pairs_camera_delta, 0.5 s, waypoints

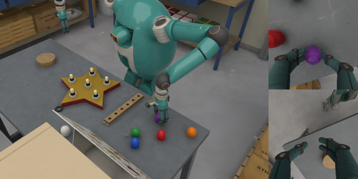R -474 -407 1675, -1 76 65, 47 58 -66, 30, tips 0 -24 145, 12 23 146, -12 23 147. L 125 139 1239, -1 75 66, -38 -62 69, 39, tips 0 28 145, 12 -27 147, -12 -27 147. Base. Camera 948, 1 -75 -66

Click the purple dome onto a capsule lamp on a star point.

R: position x=+0 y=+0 z=+0 grip=+1 thumb thumb_x=+0 thumb_y=+0 thumb_z=+0 index index_x=+0 index_y=+1 index_z=+0 middle middle_x=+0 middle_y=+0 middle_z=+0 | L: position x=-1 y=-23 z=-18 grip=-20 thumb thumb_x=+0 thumb_y=-31 thumb_z=-14 index index_x=+0 index_y=+24 index_z=-9 middle middle_x=+0 middle_y=+25 middle_z=-9 | base forward=+0 left=+0 turn_left=+0.0
